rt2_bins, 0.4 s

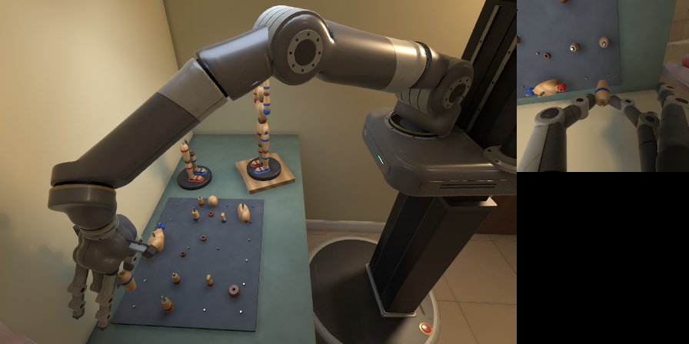R 773 286 147, 17 -4 -98, 25 97 1, 20, tips 0 -24 175, 30 97 176, 0 20 178, -30 95 176. Base. Camera 432 596 692, 4 -77 -63, -100 -2 -4

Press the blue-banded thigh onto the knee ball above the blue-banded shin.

0 102 87 155 127 129 35 246 128 128 128 128 128 128 128 128 128 128 128 128 128 128 128
